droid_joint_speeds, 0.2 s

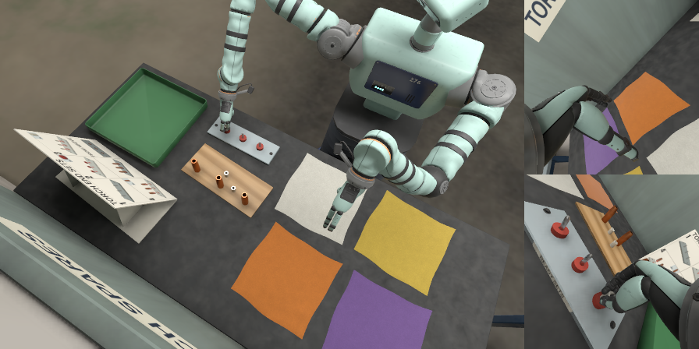R joints 25 115 -67 115 145 -1 -52, 344 -493 46, 3 -4 -100, 97 25 2, 5, tips 12 29 104, 18 43 105, 3 50 105. L joints 76 6 -24 85 76 -147 104, 552 -19 267, 0 0 -100, -100 0 0, 81, tips 13 10 103, 18 -89 104, 3 -89 105. Torso joints 278. Base. Camera 874 -79 1028, -38 -19 -91, -47 88 2

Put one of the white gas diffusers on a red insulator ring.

[0.00, 0.00, 0.00, 0.00, 0.00, 0.00, 0.00, 1.00, -0.002, -0.025, 0.010, 0.003, 0.010, 0.006, 0.001, 0.016, 0.009, 0.00, 0.00, 0.00, 0.00, 0.00, 0.00, 0.00, 0.00, 0.000, 0.000, 0.000, 0.000, 0.000, 0.000, 0.000, 0.000, 0.000, 0.000, 0.000, 0.000, 0.00]
